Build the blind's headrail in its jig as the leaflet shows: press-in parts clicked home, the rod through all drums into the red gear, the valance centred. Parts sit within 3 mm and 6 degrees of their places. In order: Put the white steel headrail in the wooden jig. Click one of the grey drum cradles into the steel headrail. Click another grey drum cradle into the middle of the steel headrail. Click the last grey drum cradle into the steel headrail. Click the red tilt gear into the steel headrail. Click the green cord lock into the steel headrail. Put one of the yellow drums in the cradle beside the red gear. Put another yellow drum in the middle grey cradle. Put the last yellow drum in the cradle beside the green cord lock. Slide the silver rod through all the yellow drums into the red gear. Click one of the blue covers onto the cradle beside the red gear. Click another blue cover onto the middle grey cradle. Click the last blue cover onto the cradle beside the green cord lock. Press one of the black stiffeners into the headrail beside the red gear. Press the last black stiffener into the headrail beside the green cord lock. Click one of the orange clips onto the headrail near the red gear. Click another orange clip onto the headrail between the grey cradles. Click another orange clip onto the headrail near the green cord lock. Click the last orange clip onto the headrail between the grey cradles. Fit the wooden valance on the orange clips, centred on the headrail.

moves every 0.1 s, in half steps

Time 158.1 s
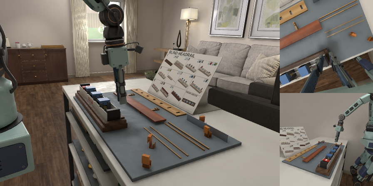C516 R482553429510599505527502404023e415429392

R610506479499560503500
R612506478499562503500
R611508481500560500500
R611508481499560498500
R610506479499560498500e570566545
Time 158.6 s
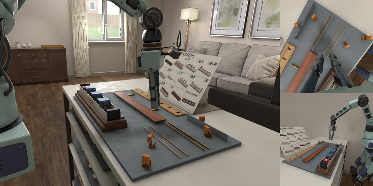C516 R510554424509600498475500403023e431443408

R613506480499560498500e576570538
R612506483499560498500e582570525
R611508481498560496500e586572515
R609510481498558494500e588574503
R597518484500552494500e582570495
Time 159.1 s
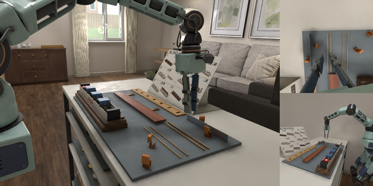C516 R543556418506599490422498437023e455464415

R583528486500546494500
R551538492500528496500
R523540497501510497500
R504526500501502497500
R500508500
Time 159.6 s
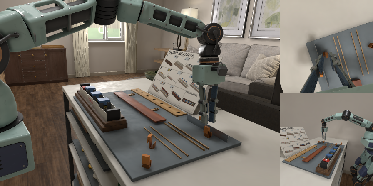C516 R556565416505599488410500457023e468476413

R501498502501500497500
R501498502
hold
hold
R499518498
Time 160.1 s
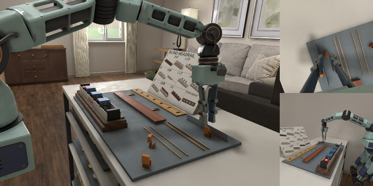C516 R556565416506599489409501457023e467476413

R497536499498500501500
R497540499
R499532498
R499518498
R500506500500500500477
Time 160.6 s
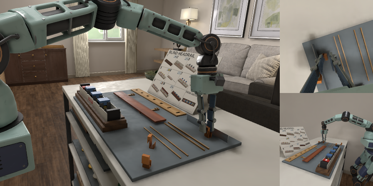C516 R555573416506599488409500458023e468480414

hold
hold
hold
hold
hold
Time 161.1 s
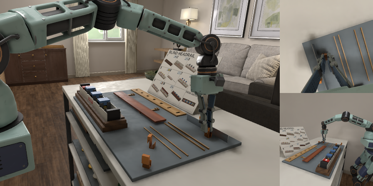C516 R555573416506599488409500458009e468480414

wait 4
R498496501
R496474502500498500500
R490452506501492502500
R466446523500476504500e467466509
R441454541496460506500
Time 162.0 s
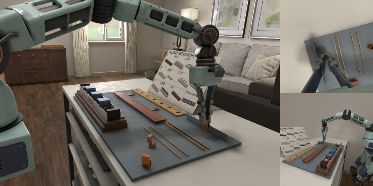C516 R552565418506599489414499449009e464474414

R421468556496448506500
R411480562497440508500
R408488561496436510500
R405488565496434510500
R405488565496436510500e436468507
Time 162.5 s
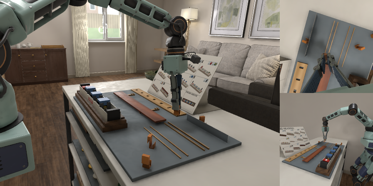C516 R528559435506599489455493411009e444461418

R407488564497438510500e437472504
R407488564497438510500
R407488564497436510500
R407488564497436508500
R407488564497436508500
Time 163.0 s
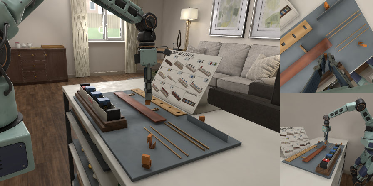C516 R502556452505599490516489402009e428453417

R407488564497436508500e457486494
R407488564497438510500e462490496
R406488566497436510500e466492497
R408488566499436507500
R407490564499436507500
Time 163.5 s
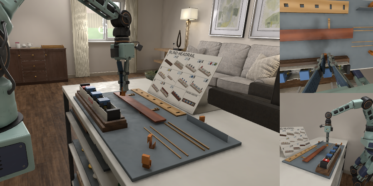C516 R476552469504599490570490430009e418450416

R407488564499438507500
R407488564499438507500
R405488565499436507500
R405490565499436507500e477518514
R407490564499436507500
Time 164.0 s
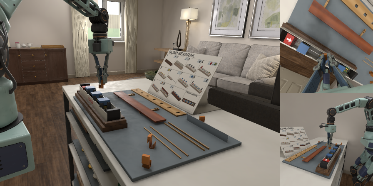C516 R450549487504600491599495484009e412452417

R407490564499436507500
R407490564499436507500
R412496560498440505500
R422506553500448504500
R450530536500466504500
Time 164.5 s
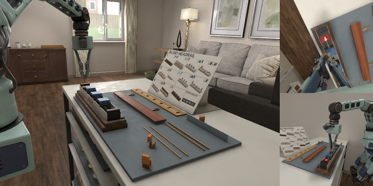C516 R425547503504600492591499541009e408463424

R478550515502484504500
R495554504
R500544500
R502526499
R500510500
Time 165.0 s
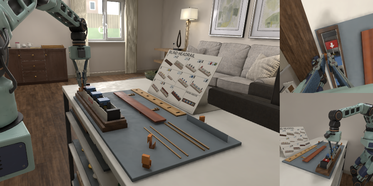C516 R422559505503600492588501547009e408468426

hold
hold
hold
R504500500
R507500501
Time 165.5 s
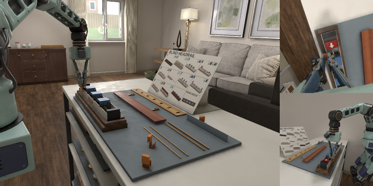C516 R422559505503600493588501547009e408468426

R507502501500498500500
R505502502e496506502
R503506501
R503512501
R502516499
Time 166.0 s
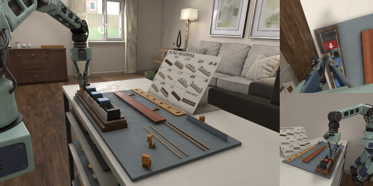C516 R423561505503600493588501547009e408469427

R500516500
R500514500
R500512500
R499506503
R498502505
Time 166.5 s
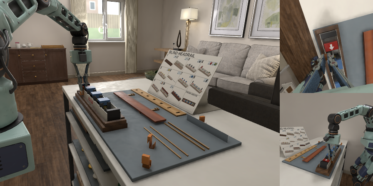C516 R423563506503600493588501548009e408471427

R497500508
R498500505503500501500
R499502503513500505500
R502502499522500512500
R502502499525500514500
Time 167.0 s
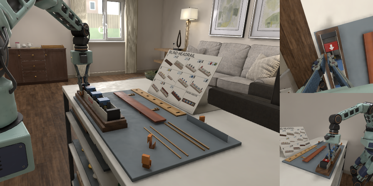C516 R423564506497600504588501548009e408465425

R504504498524500512500
R503506497516500507500
R503512497
R503520497
R503526497
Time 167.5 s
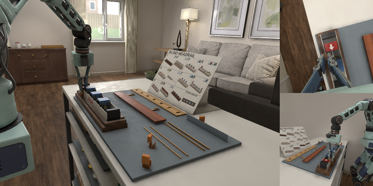C516 R423564506492599514588500548009e411456420

R503528497
R503524497
R503518497
R503510497
R503502497
R503496497
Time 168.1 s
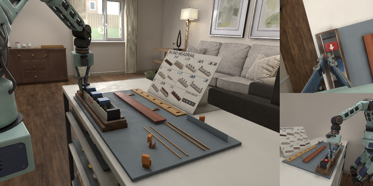C516 R423564506493599513588500548009e411456420

R503494497
hold
hold
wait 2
R502498499
R502502499500500500510
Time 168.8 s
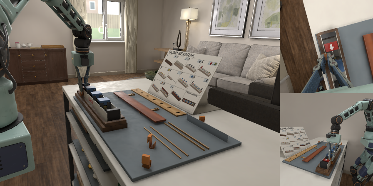C516 R423564505492599513588501548010e411456420

R502502499500500500507
hold
hold
hold
hold
R500496500
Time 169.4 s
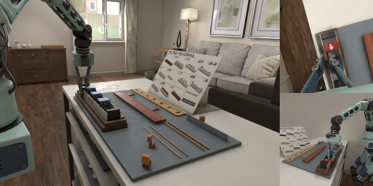C516 R424564505492599513588501548017e411456420

R500476500
R500452500
R503436492498504501500e492472480
R512436478498512501506
R531458444496528502500
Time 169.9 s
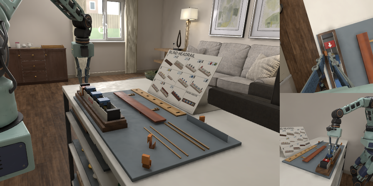C516 R425552503493599513590501544018e410450415

R549482413495544504500
R557500397493554505500
R562508393491558506500
R561512391491556506500e502464458
R563514390493556505500
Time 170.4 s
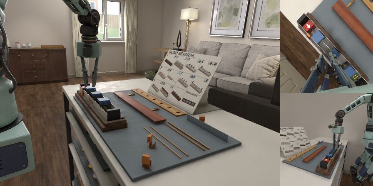C516 R440551476494599511600507496023e412436402

R559512392493556503500
R561512391493556503500
R561512391493556503500
R560512393493556503500e509482475
R560512393492556501500e509486479
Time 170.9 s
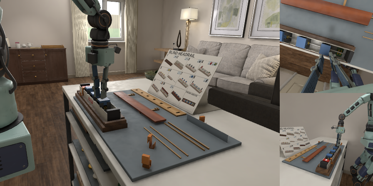C516 R457555446495599509583509445023e415428391

R559514392494556500500e513488479
R561514391494556502500e518490482
R561512391494556502500e521494487
R560512393494556500500
R559512390494556500500
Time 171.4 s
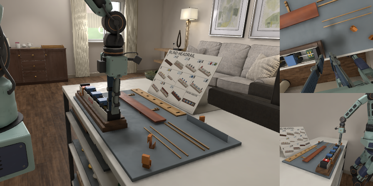C516 R474558416497600506542507409023e421425386

R561512391494556500500
R561512391496556500500
R561514391495556498500e539512512
R559514392495556498500e542518519
R557512397496554500500
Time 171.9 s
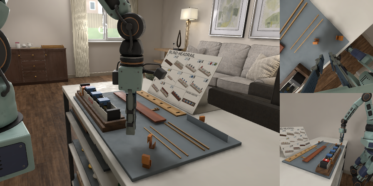C516 R491562387499600504489503401023e433427387

R553512403496550500500
R540514428495538498500
R525514455497524499500
R510510481499510498500
hold
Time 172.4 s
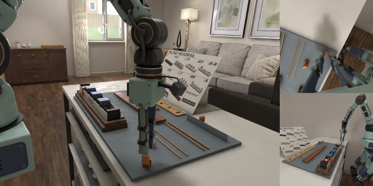C516 R501566370500600502459502409023e444432389

R500500500
hold
hold
hold
R498518501498500501500
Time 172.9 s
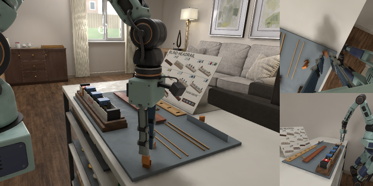C516 R501566370501600501460502409023e444432389

R498536501
R500538500
R500530500
R500518500500500500500
R500506500500500500478
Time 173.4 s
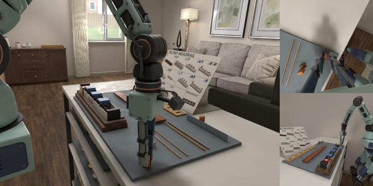C516 R501574370500600500460500409022e450436391

hold
hold
R500498500
hold
hold
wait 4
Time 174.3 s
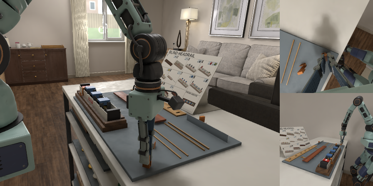C516 R501574370500600501460501409009e450436391

R500496500e494502507
R499474503
R496452506500496500500
R489436520501488502500
R477432540501478502500
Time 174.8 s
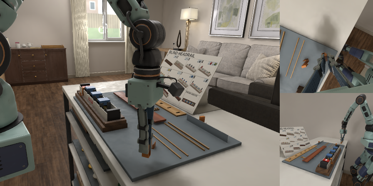C516 R500564372500600501463501407009e442431389

R463446567503460501500
R448468590505446502500
R442482601505438502500
R440488607505434502500e461486484
R439488609507434501500e468490489
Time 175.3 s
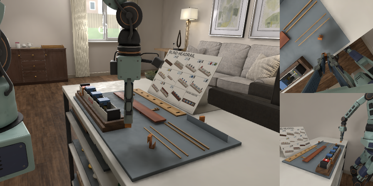C516 R486555395498600504514504401009e426423381

R439490609509436501500e474494489
R439488609509436501500e480496493
R438488607509434501500e485498500
R437488610511434500500e487502505
R439490609510436498500e487506512
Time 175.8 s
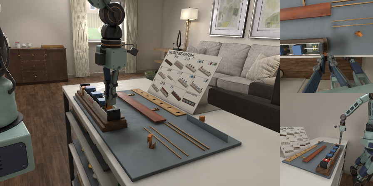C516 R468552425495599509569510428009e419423381

R440490607511436495500e488508518
R439490609511434495500
R438488607511434495500
R438488607511436495500
R439490609513436495500
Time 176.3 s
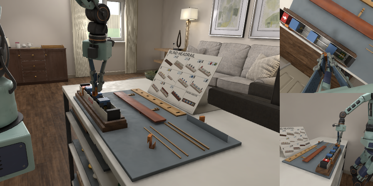C516 R450548455492599514598510484009e416426388

R441490608513436495500e492524538
R442492606512436493500e491528541
R442500601512440493500e494530543
R453524582510452494500
R470550553509468496500
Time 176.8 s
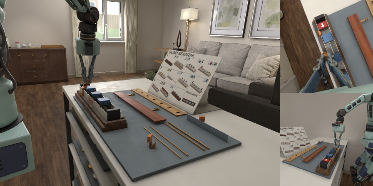C516 R434549482489598518592503540009e414434400

R486558529506482500500
R498550512
R503528501502500499500
R501510497
hold
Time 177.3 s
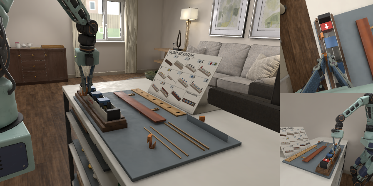C516 R432559486488597520588501547009e415439406

hold
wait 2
R503500501
R505502502503500501500
R506502504
R505502502
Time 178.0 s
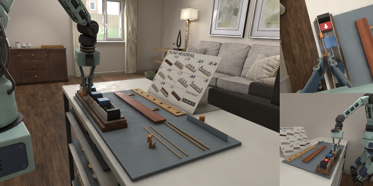C516 R433559486488597521588501547009e416439406

R503508501
R501514502
R501516502
R502514499
R502514499
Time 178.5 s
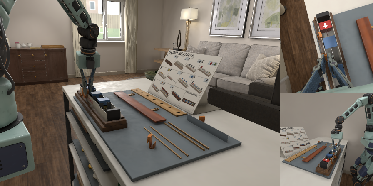C516 R433562486488597521588501547009e417441407

R502512499
R501506497
R502502495
R504500494
R502500495499500498500
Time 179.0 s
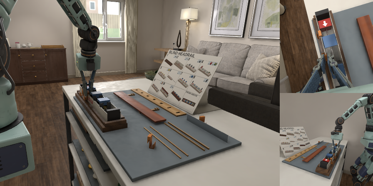C516 R434564485488597521588501547009e418441408

R501500497489500494500
R499502498478500489500
R500502500472500485500
R500504500475500486500
R500508500488500492500
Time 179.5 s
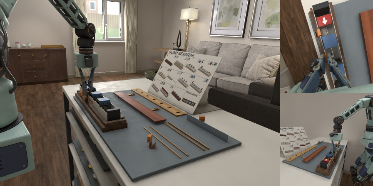C516 R433564486498600503588501547009e410448414

R500512500
R500516500500500500500e493512509
R501524502
hold
hold
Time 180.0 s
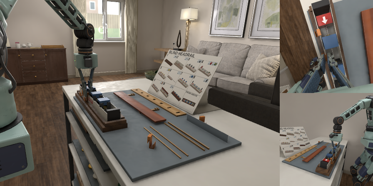C516 R433565486499600502588500547009e408450415

R500516500
R500508500
R500500500
R500494500
R501492502
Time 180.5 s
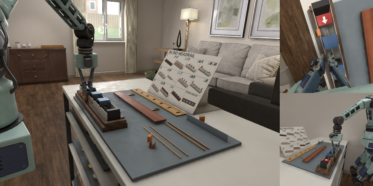C516 R433565486499600501588500547009e408450415

hold
hold
R500494500
hold
hold
hold
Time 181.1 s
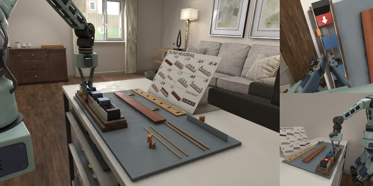C516 R433565486498600501588501547009e408449415

R500498500
R500502500500500500510
R500502500500500500507
hold
hold
hold
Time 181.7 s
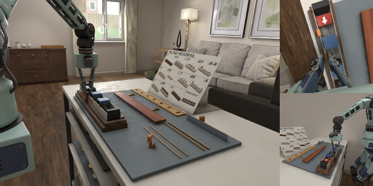C516 R433565486498600502588501547016e409449415

hold
R500496500
R500478500
R501456497
R511446485500504500500
R526450468498508501506
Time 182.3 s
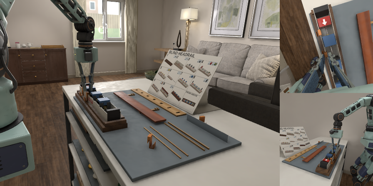C516 R434557485499600502589500546016e409445411

R548472442496516502500
R567496416496524500500e516468470
R576508406494526500500e519472473
R576510406494524500500e524476475
R574510407494524500500e527480476
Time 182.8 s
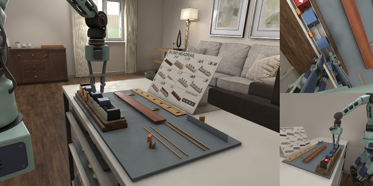C516 R452555464498600498596502528022e414436403

R574508405494526500500e528482478
R575508404494526500500e529486482
R574508407496524500500e530490483
R574510407494524500500e530494488
R573508408493526499500
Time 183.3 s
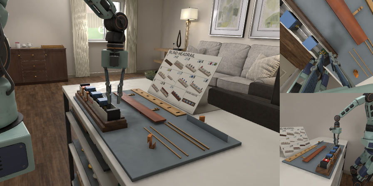C516 R473557438496600495600504504022e423433398

R573508408493526499500
R574508407495524498500
R574510407495524498500
R574508407493524499500e540510503
R571508410493524499500e540514508
